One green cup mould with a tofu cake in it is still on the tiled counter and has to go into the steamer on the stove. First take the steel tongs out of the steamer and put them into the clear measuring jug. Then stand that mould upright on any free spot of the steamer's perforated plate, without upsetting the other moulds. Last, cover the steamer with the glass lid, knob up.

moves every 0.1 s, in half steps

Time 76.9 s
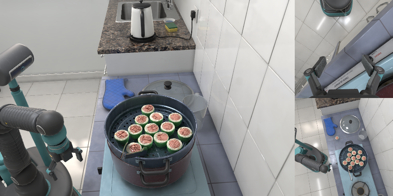C538 R426683382500600500566500575096e350663427

hold
R500496500
R500484500e500484500
R500468500e498466500
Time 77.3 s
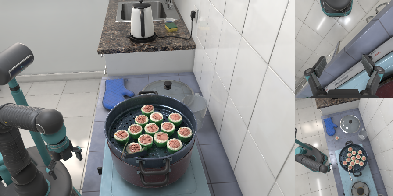C538 R426681382500600500566500575096e350662427

R500456500e500456500
R500448500e504458497
R500448500e504460497
R500454500e502458500
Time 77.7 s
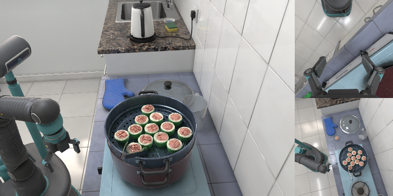C538 R426670382500600500566500575096e351653426

R500458500e500458500
R500460500e498458500
R500458500e498458500
R500460500e498456500
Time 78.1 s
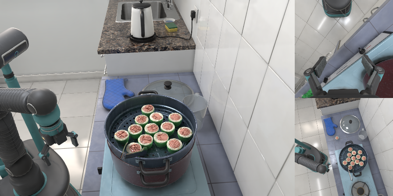C538 R426661382500600500566500575096e351644427

R500462500e498456500
R500470500e494456503
R500482500e494472503
R498496500
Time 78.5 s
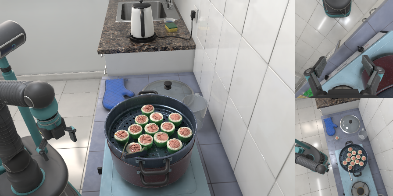C538 R426656382500600500566500575096e350636427

hold
hold
hold
R521480482501502482500
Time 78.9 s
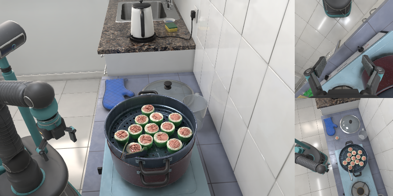C538 R427656382501600500566499575096e350636427

R543462461503504463500
R559446444504506448500
R570438438504506438500
R575432433504508434500
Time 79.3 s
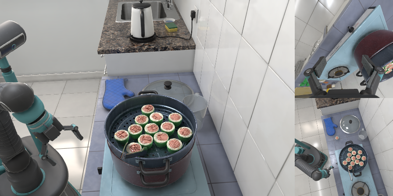C538 R438646372534594502565475572096e351637423

R577430432506508434500
R577428432506508436500
R574426431504508436500
R573428433504508438500
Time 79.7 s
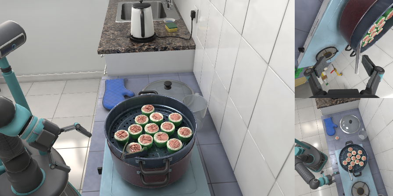C538 R456629356576565502547443567096e354638416

R567430436505508440500
R559446448504506448500
R548462462504506456500
R537480481504504469500
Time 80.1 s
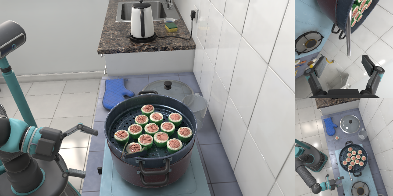C538 R466619346592539501530429563096e356640411

R525492491504502481500
R514500497502502489500
R506500499501502494500
R502500502
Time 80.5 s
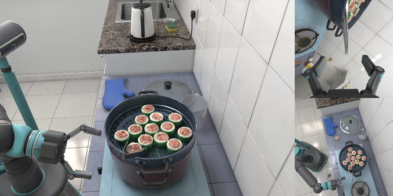C538 R470618345595530500523425562096e356640412

hold
hold
hold
R515500505496506499485
R531502510491512498464
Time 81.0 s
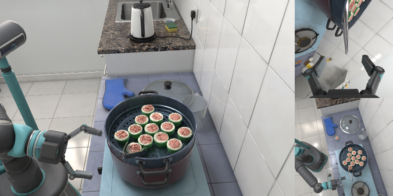C538 R471619345596529498524425562096e356639412

R543504514489518498500
R547506511489518496460
R556510508491512498460
R557512499496506499460
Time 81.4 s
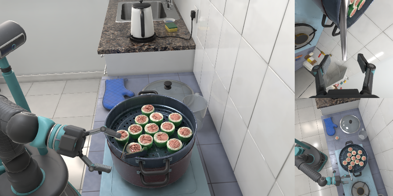C538 R481620348595527486530429564067e358639415

R550512495498504498475
R533508494
R516504497500500500500
hold
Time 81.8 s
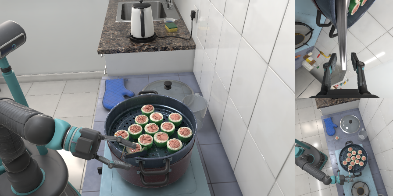C538 R489622347595527484530430564042e364641413

R500498500
R500498500500500500460
R500500500500500500460
R498500500500500500466
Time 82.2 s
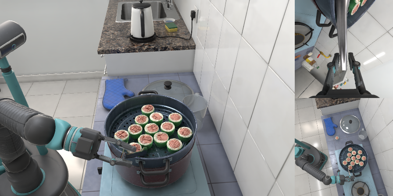C538 R489622347595527484530430564017e364642412

hold
hold
hold
R500496500
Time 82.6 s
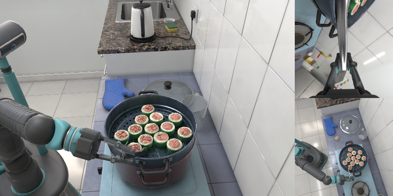C538 R489622347595526484530430564013e364641413

R499482496
R499466494
R498462492
R499462494
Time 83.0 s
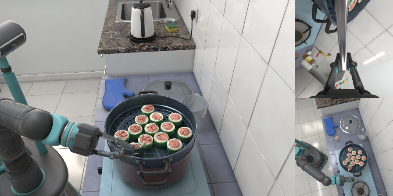C538 R489617346595527484531430564013e367643410

R499466494
R499470494
R499482496
hold
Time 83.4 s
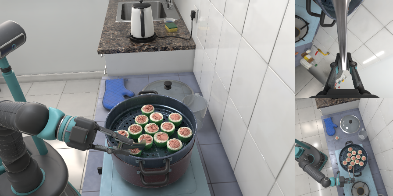C538 R489610345595527484531430564013e370645406

hold
R511476524497498494500
R522456551492496491500
R533448577488496492500
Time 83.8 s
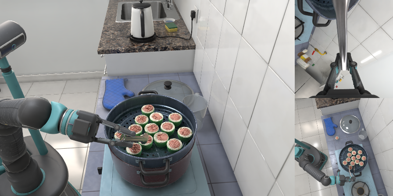C538 R491606350596523485528431567013e371645408

R539452588488496492500
R543458598490496492500
R544464600490496492500
R546470603491496494500
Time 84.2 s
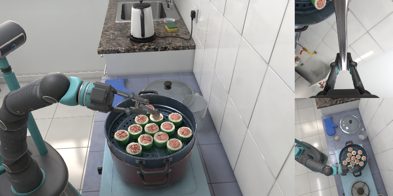C538 R500597370597517485522435573013e376646414

R546476603491494494500
R546484603491494494500
R544486602488494492500
R546492603486494492500
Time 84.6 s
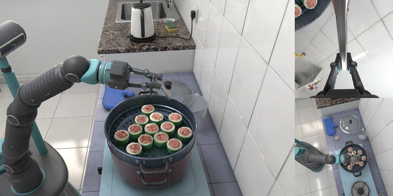C538 R510593392599511488517440578013e381647422

R548498603487492494500
R549504605485492495500
R548508603484492493500
R550516600481494496500
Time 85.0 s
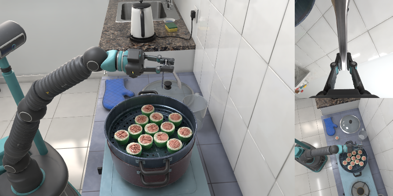C538 R521593414599506492510449585013e387649429

R551522598479494496500
R551530598477494496500
R549534595475494497500
R548542593473496499500
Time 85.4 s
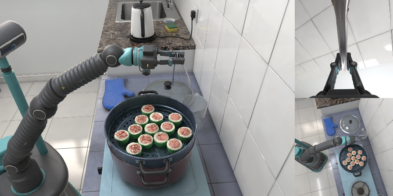C538 R531599435600503495506464593013e395654437

R548546591471496499500
R546552591471496499500
R543556587469496500500
R541562586467496500500
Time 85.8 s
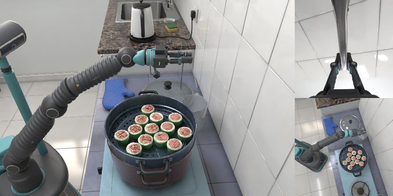C538 R542610454600502497503486599013e402660445

R538564582467496500500
R534564571472496501500
R529560558476496501500
R519544537484498501500
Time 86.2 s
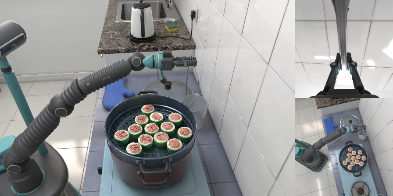C538 R549624470600502499501507600013e406664452

R512530522490498502500
R506514509
R503508504498500500500
R500502502
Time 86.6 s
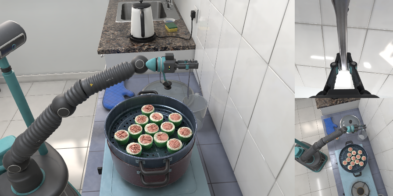C538 R551629473600503500500512599013e407666453

hold
hold
R500500498
R502504498
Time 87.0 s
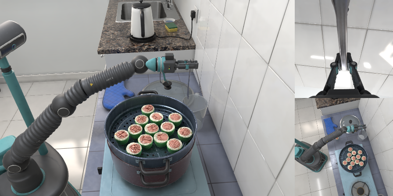C538 R551629473600503500500512599013e407666453

R506526499499500504500
R512550500500502510500
R518572499501502514500
R520584498501502514500
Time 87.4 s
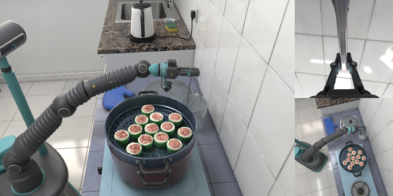C538 R554638473600509499500512599013e407666453

R522588498499502516500
R522586498499502516500
R518580499501502514500
R514570499500500512500
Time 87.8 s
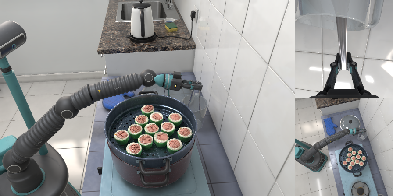C538 R559658473598520497500512599013e410669454

R510554500500500508500
R504540499
R500530500
R500526500500500500532
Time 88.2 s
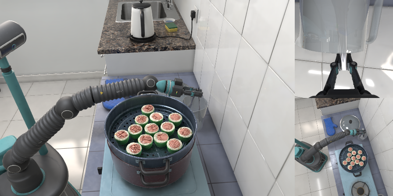C538 R560667473597523497500512599013e410669453

R500516500
hold
hold
hold
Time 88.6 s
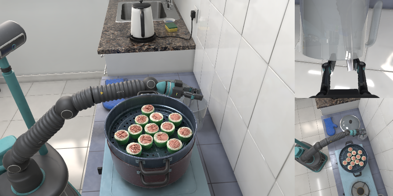C538 R560668473597523497500512599046e410669453

hold
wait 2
R486494501
R472488501
R464482501
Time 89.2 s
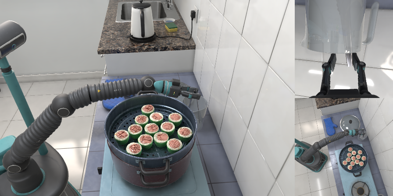C538 R556667473597523497500512599046e407666453

R463484499
R459484500496500503500
R452484503491496504500
R438492508476490511500
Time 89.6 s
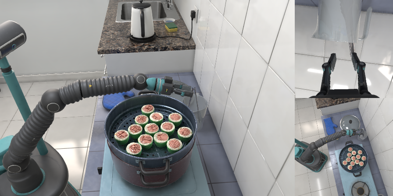C538 R547664473597525498497517598046e398658452

R425498512461484518500
R418510518452478524500
R418520520448476526503
R416528520446472527500
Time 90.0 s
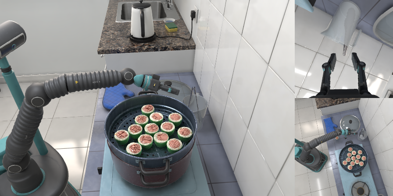C538 R532666476593538501481545587046e385648450

R414530520446470529509
R414532519447466531500
R414534519445462533515
R413534515447460533500
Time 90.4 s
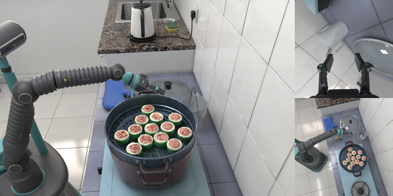C538 R513673480582557504451567556062e374643449

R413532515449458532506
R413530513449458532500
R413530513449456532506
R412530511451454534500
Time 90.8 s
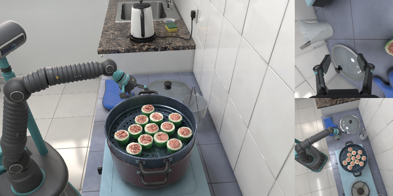C538 R492680484564577501423563504074e366640449

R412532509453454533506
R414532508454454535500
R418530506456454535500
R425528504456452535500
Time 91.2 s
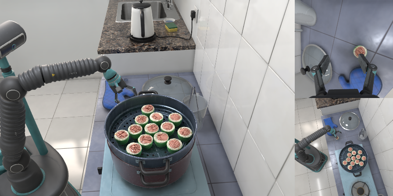C538 R474687485544589492417537458080e361639449

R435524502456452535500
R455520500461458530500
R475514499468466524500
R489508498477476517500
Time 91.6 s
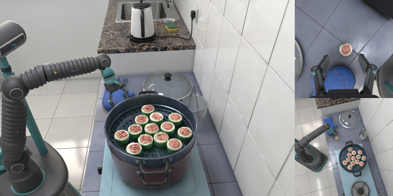C538 R466690485530593478429507430080e363639452

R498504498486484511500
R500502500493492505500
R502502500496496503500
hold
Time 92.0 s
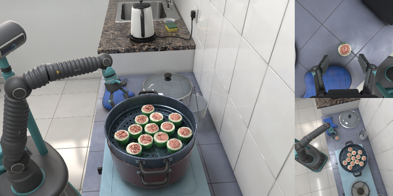C538 R466691485528593475434500425080e365640453

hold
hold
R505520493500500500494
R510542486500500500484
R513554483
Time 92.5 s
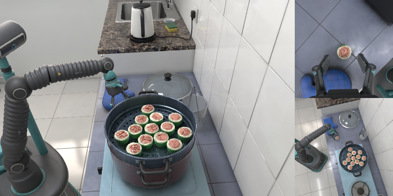C538 R467697483528593475434500425072e365640453

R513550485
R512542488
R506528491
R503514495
